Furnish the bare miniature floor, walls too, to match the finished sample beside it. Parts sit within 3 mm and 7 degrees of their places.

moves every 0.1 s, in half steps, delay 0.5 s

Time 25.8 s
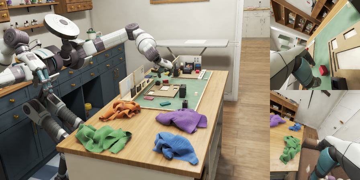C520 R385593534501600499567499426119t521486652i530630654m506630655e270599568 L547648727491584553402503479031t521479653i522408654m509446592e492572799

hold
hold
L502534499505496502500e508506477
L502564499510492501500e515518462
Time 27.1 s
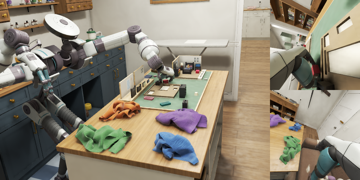C520 R385593534501600500567499426119t521486652i530630654m506630655e270599568 L548659727486580558404503472034t521479653i522405654m509446593e495576792

Lt501494500i500504500
hold
Li500504500
Lt500496500i500504500
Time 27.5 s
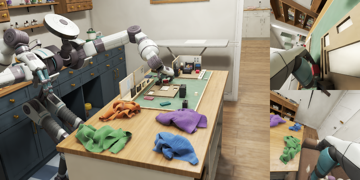C520 R385593534501600500567499426119t521486652i530630654m506630655e270599568 L548660728486580558404503473034t521479653i522405654m509446593e495577792

Lt500496500i500504500
Lt500496500i500504500
Lt501495500i501504500
Lt501495500i501504500
Lt501495500i501504500
Lt500495500i500504500
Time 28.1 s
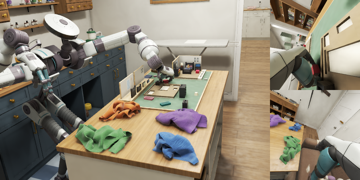C520 R385593534501600500567499426119t521486652i530630654m506630655e270599568 L548660728486580558404503473027t521475653i522409655m509446593e495577792

Lt501498500i500501500
Lt501494499i500505499m500500498
Lt502492498i501507498m500501496
L500498500t501495498i500504499
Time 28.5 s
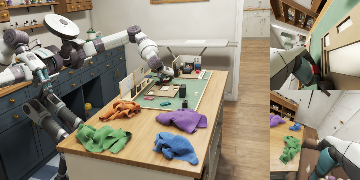C520 R385593534501600500567499426119t521486652i530630654m506630655e270599568 L548660728486580558404503473019t521470654i523415655m509446593e495577792

L502482499t501494499i501506499m500500496
L505464497497500499500m500500496
L519456485485502494500m500500496
L536462473470502491500m500500496
L553474464452502488500t500493499m500500497e488502544
L564488458437502482500t500492498i500507498m500500497
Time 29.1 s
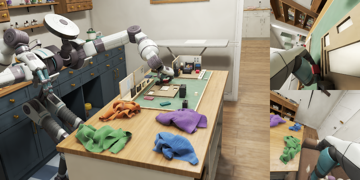C520 R385593534501600500567499426119t521486652i530630654m506630655e270599568 L548658728486580558404503473017t521468653i523416655m509446589e495576792

L567494456428502481500t501491498i501509498m500499497
L564498460422502479500t501490498i501510498m500499497
L564500462422504479500t501489498i501511498m500499497e475548583
L561504462422504479500t501487497i502512497m500499498
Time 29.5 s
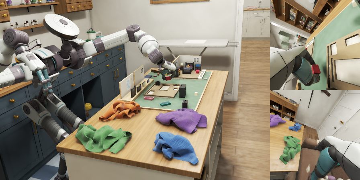C520 R384593534501600500567499426119t521486652i530630654m506630655e270599568 L553651723490588546404503473017t521468654i523416655m509446584e494575795

L562504459424504478500
L562510459425502480500
L562512459433502482500e491556525
L557518462442502486500
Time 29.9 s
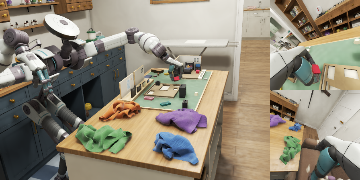C520 R385593534501600500567499426119t521486652i530630654m506630655e270599568 L567651711503600497404502473017t521468653i523416655m509445581e491581809

L546524468455502489500
L535532476467502491500
L519530485481502495500
L508522493492500498500
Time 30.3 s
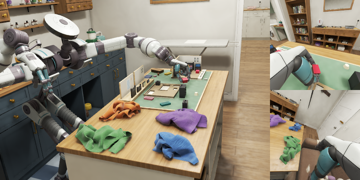C520 R385593534501600500567499426119t521486652i530630654m506630655e270599569 L580651700514584447403501475017t521467653i523416654m509444579e487593821

L502510499t501490498i501510498m500500499
L499504498t501493499i501506499
Lt501495499i501505499m500500501
hold
